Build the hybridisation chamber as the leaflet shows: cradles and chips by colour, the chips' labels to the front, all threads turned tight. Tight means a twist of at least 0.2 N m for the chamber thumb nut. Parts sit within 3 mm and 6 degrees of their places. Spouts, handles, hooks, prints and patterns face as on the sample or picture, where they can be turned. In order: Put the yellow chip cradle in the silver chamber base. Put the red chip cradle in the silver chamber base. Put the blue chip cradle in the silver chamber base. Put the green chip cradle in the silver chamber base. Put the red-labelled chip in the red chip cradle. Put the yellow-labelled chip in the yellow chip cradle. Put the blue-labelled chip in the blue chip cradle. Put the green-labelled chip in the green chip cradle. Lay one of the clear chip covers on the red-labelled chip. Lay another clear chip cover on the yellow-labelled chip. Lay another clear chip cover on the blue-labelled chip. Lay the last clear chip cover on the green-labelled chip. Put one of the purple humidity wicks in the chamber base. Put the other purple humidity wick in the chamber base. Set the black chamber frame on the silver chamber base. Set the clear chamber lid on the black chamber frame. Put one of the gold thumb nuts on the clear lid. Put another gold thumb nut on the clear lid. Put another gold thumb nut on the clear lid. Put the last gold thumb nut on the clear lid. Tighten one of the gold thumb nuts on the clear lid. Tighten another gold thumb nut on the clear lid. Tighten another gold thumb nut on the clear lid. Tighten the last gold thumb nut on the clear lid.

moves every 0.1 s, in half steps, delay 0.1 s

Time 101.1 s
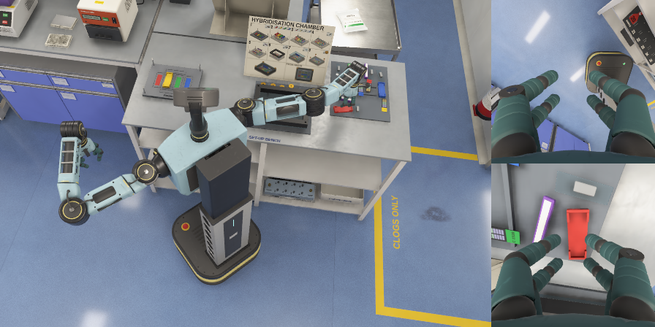C561 R630895558500600500511500401029t519477631i519523631m481523631r481477631e575829505 L347871459500600500580500560038t519527631i519473631m481473631r481527631e357836386

hold
hold
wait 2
R496498499
hold
hold
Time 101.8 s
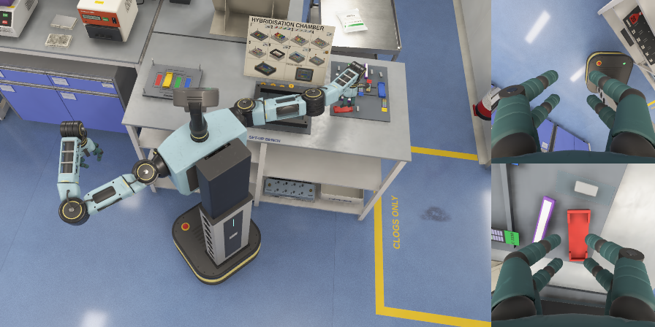C561 R629895558500600500511500401029t519477631i519523631m481523631r481477631e575829505 L347871459500600500580500560038t519527631i519473631m481473631r481527631e357836386

hold
hold
R503508492
R505518486
R507530485
R506538489
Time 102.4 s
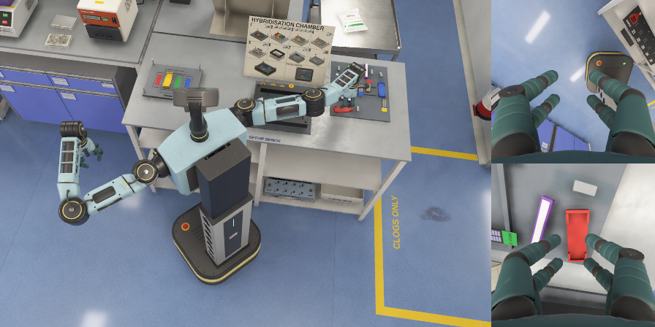C561 R630897557500600500511500401029t519477631i519523631m481523631r481477631e576829504 L346871459500600500580500560038t519527631i519473631m481473631r481527631e357836386

R502538494
R501532498
R501520498
hold
hold
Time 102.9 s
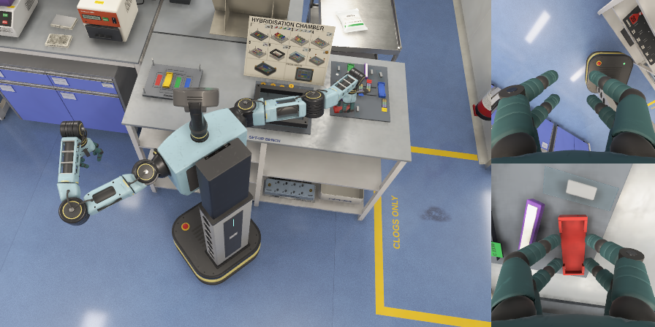C561 R630904556500600500511500401029t519477631i519523631m481523631r481477631e576832505 L347871459500600500580500560038t519527631i519473631m481473631r481527631e357836386

R498498499t500504500i500495500m500495500r500505500
hold
R498498499t500504500i500495500
Rt500504500i500495500m500495500r500505500
Rt500504500i500495500m500495500r500505500
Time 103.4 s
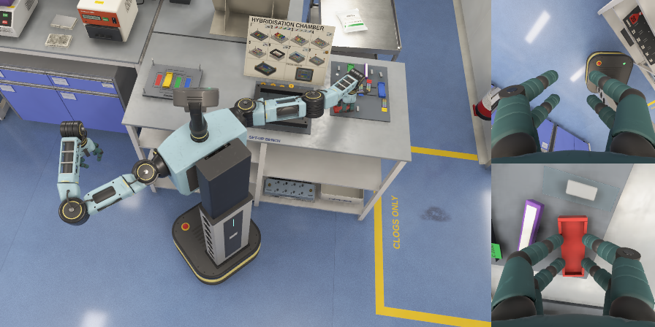C561 R630904556500600500511500401021t519481631i519518631m481519631r481481631e576832505 L347871459500600500580500560038t519527631i519473631m481473631r481527631e357836386

Rt500504500i500495500m500495500r500505500
Rt500504500i500495500m500495500r500502500
Rt500502499i500496498m500496498r500504498
Rt500505497i500491496m500491496r500509496
hold
Rt500505498r500509497
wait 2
R498490499
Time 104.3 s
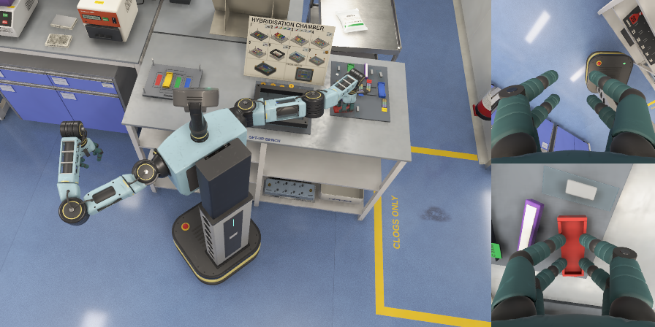C561 R630904556500600500511500401016t519483630i519515631m481516631r481484631e576832505 L347871459500600500580500560038t519527631i519473631m481473631r481527631e357836386

R498480499
R498462499e502488494
R498444499e502482494
R493420502e498470489
R481406508
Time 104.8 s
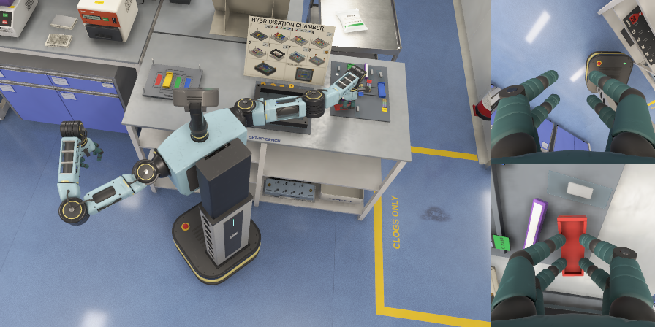C561 R630897556500600500511500401016t519483631i519515631m481515631r481484631e576830504 L347871459500600500580500560038t519527631i519473631m481473631r481527631e357836386

R449416521
R415436536
R390462545
R380480549
R372490549e495480486
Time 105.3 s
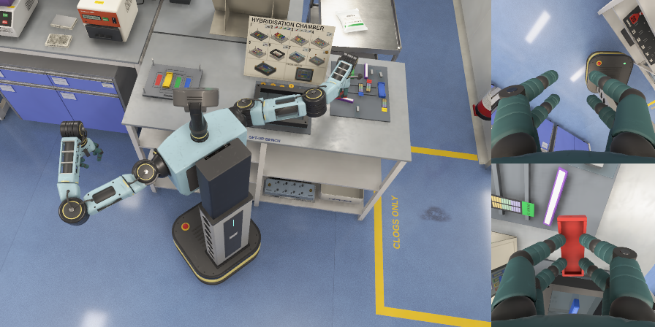C561 R616883562501600500511500401016t519483631i519515631m481515631r481484631e575821499 L347871459500600500580500560038t519527631i519473631m481473631r481527631e357836386

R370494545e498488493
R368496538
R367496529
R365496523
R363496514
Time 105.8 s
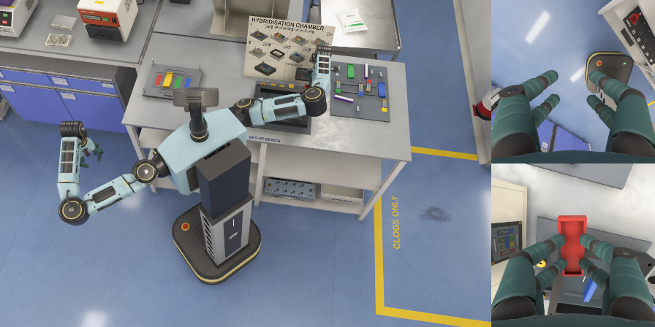C561 R589882571501600500511500401016t519483631i519515631m481515631r481484631e574817496 L346871459500600500580500560038t519527631i519473631m481473631r481527631e357836386

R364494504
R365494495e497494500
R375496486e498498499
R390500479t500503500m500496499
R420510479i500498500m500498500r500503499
